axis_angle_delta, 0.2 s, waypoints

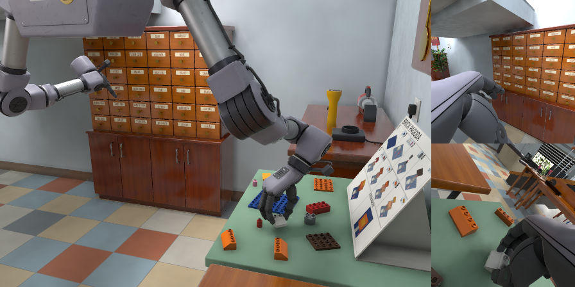R 203 -421 36, -1 1 -100, -70 72 1, 26, tips 14 26 124, 22 66 125, 5 67 125, -12 41 58, -27 39 53. L 511 436 294, 66 -9 -75, -46 -83 -30, 96, tips 15 12 123, 26 -105 124, 5 -106 125, -16 -106 122, -40 -102 103. Base. Camera -622 -661 496, 85 44 -29, 46 -89 -1

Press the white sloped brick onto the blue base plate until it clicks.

right position: 1.3 0.9 0.3; rotation: 0.00 0.00 -1.00 10.5; gripper: 1.1; thumb: 0.4 3.1 -1.2; index: -0.1 -1.8 -0.6; middle: 0.0 -1.5 -0.6; ring: 0.0 0.0 -0.2; little: 0.0 0.0 -0.1
left position: 0.0 0.0 0.0
base: 0.0 0.0 0.0
